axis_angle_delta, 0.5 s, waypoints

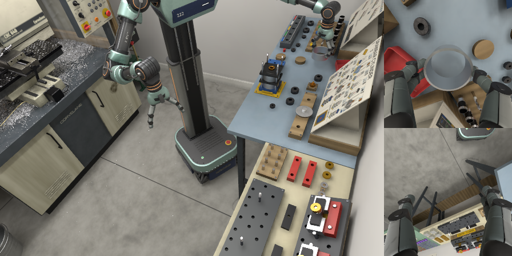R 437 -360 1098, 12 2 -99, 0 100 2, 126, tips 0 -75 146, 12 74 147, -12 74 147. L 398 615 952, 0 1 -100, -100 -1 0, 80, tips 0 51 146, 12 -47 147, -12 -47 146. Base. Camera 1214 -556 1866, -63 24 -74, 50 85 -15

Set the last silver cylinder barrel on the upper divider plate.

right position: 0.1 0.0 0.0; rotation: 0.95 -0.28 -0.12 0.1
left position: 1.2 -15.1 12.4; rotation: -0.03 0.00 1.00 17.2; gripper: 6.5; thumb: 0.0 -1.7 -0.1; index: 0.0 1.2 -0.1; middle: 0.0 1.5 -0.1
base: 0.0 0.0 0.0
